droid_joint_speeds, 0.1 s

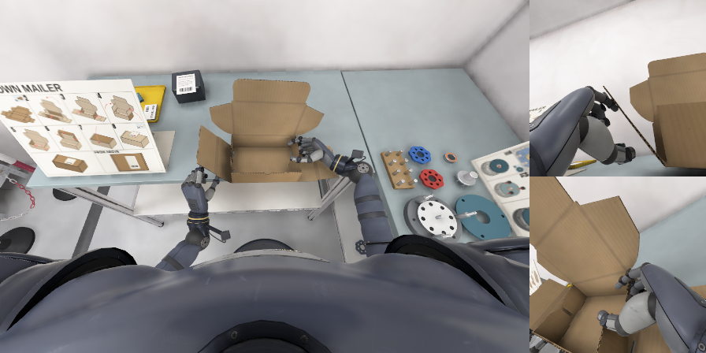R joints -7 14 2 99 94 -55 -2, 458 -114 913, -4 98 -21, 100 5 6, 28, tips 28 20 124, 19 83 126, 6 44 73, -10 40 65, -21 39 59. L joints -25 24 -28 103 36 56 -10, 393 156 932, 95 -31 -10, -18 -25 -95, 45, tips 15 -6 125, 15 -88 126, 6 -44 74, -10 -40 66, -22 -39 60. Torso joints 758. Base. Head -2 64. Camera 110 -1 1448, 44 -2 -90, -4 -100 0

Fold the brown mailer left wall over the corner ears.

[0.00, 0.00, 0.00, -0.01, 0.01, 0.00, 0.00, 0.60, 0.000, 0.000, 0.000, 0.000, 0.000, 0.000, 0.000, 0.000, 0.000, 0.000, 0.000, 0.000, 0.000, 0.000, 0.000, 0.07, 0.37, -0.02, 0.28, -0.33, -0.60, -0.35, 0.52, 0.000, 0.000, 0.000, -0.001, -0.010, 0.000, 0.000, 0.000, 0.000, 0.000, 0.000, 0.000, 0.000, 0.000, 0.000, 0.000, 0.000, 0.000, 0.00, 0.00, 0.00]
